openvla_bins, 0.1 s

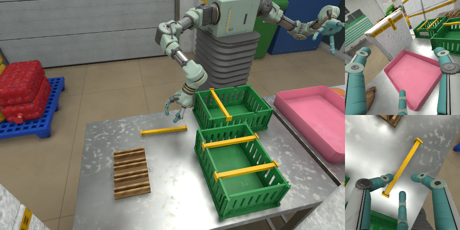R 6 4 1008, -42 74 52, -25 -65 72, 46, tips 0 -31 147, 26 15 147, -27 15 146. L 820 -383 1050, -31 82 -48, -95 -22 23, 142, tips 0 82 147, 71 -41 147, -71 -41 147. Base. Camera 776, -1 -75 -67

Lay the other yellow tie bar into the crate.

125 133 133 128 128 128 82 128 128 128 128 128 128 128 128 128 128 128 128 128 128 128 255 128 128 128 128 128 128 128 128 128 128 128 128
